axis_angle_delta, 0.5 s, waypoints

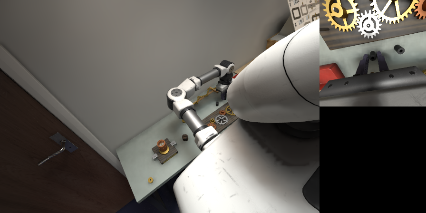R 598 -422 24, 0 0 -100, 4 100 0, 26. Base. Camera 148 202 746, 68 -26 -68, -56 -79 -26

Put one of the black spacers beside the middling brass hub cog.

position: -0.1 -0.1 1.9; gripper: 0.0
